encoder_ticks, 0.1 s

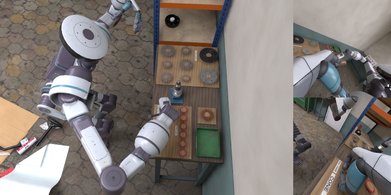R joints 126 56 -97 122 109 -53 -40, 568 -90 806, 0 0 -100, -13 99 0, 9, tips 24 37 133, 26 80 134, 9 55 93. L joints 34 55 60 141 141 -87 73, 296 269 1151, -40 -86 -32, -92 35 19, 119, tips 21 14 152, 30 -130 154, 6 -130 154. Torso joints 275. Base. Camera 604 -827 2341, -9 47 -88, 99 14 -2
3483,2690,945,3440,3289,1442,1589,9,24,37,133,26,80,134,9,55,93,2440,2669,2725,3657,3656,1055,2880,119,21,14,152,30,-130,154,6,-130,154,275,0,0,2048

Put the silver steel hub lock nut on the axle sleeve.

3482,2690,942,3439,3285,1442,1589,7,24,38,133,26,77,135,9,55,93,2440,2670,2724,3656,3655,1056,2880,119,21,13,152,30,-130,154,6,-130,154,275,0,0,2048
